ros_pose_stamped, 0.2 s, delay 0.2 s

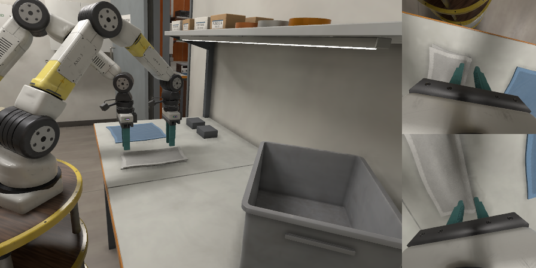R 586 -341 52, 0 -1 -100, 71 70 -1, 30. L 461 -199 51, 0 0 -100, 72 69 0, 30. Camera -386 -834 473, 89 32 -33, 36 -93 6
right_pose: {position: {x: 0.5857, y: -0.3413, z: 0.0518}, orientation: {x: -0.385, y: -0.923, z: 0.003, w: 0.000}}
right_gripper: {position: 0.0302}
left_pose: {position: {x: 0.4613, y: -0.1987, z: 0.0508}, orientation: {x: -0.391, y: -0.920, z: -0.002, w: 0.000}}
left_gripper: {position: 0.0296}

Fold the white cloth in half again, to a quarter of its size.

right_pose: {position: {x: 0.5599, y: -0.3340, z: 0.0669}, orientation: {x: -0.165, y: -0.986, z: 0.000, w: 0.003}}
right_gripper: {position: 0.0392}
left_pose: {position: {x: 0.5111, y: -0.1604, z: 0.0970}, orientation: {x: -0.390, y: -0.921, z: -0.002, w: 0.001}}
